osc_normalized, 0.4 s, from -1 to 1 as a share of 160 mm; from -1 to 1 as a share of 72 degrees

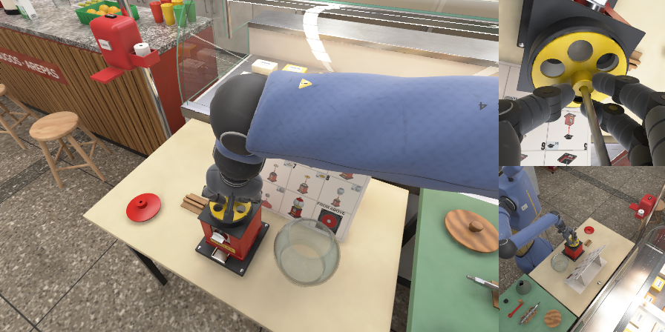R 667 -105 210, 34 22 -91, -9 97 20, 10, tips 0 -19 177, 15 19 178, -15 9 176. Base. Camera 328 -245 709, 65 18 -74, 24 -97 -2

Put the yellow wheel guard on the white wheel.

[0.000, 0.000, 0.000, 0.000, 0.000, 0.000, 0.75, 0.000, -0.048, 0.004, 0.000, 0.060, 0.012, 0.000, 0.028, 0.001, 0.000, 0.000, 0.000]
